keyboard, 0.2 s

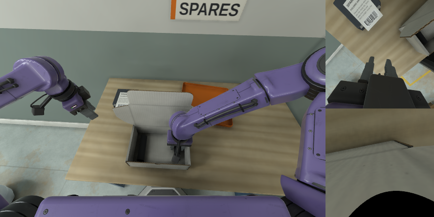R 66 583 203, 0 100 1, 100 0 -6, 36. L -277 421 282, 15 98 9, 53 0 -85, 30. Base. Head 0 54. Camera 602, 0 81 58, 100 0 0

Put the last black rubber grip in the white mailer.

R> x1
